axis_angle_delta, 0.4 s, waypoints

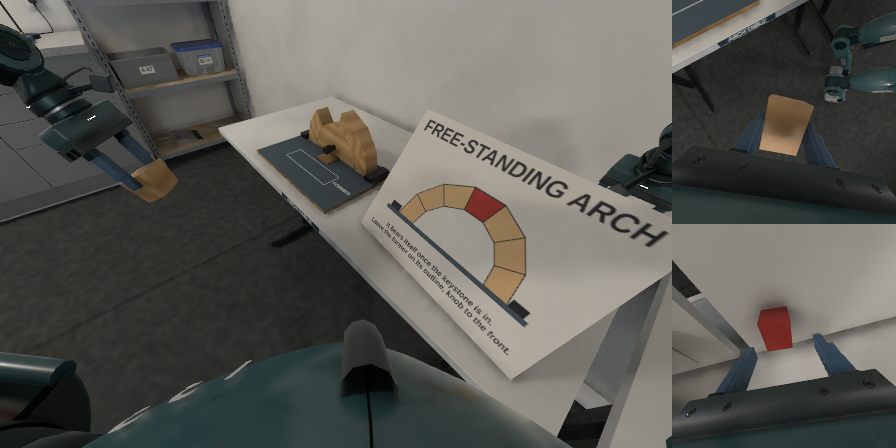R 566 -576 90, 26 -31 -91, 78 63 1, 78. L 465 412 184, 1 -42 -91, -100 0 -1, 49. Base. Camera 110 7 452, 69 7 -72, 9 -100 0

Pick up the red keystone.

right position: 0.0 -0.7 -0.9; rotation: -0.10 -0.12 -0.99 4.6
left position: 0.0 0.0 0.1; rotation: -0.96 -0.27 -0.01 0.1; gripper: 3.9
base: 0.0 0.0 0.0
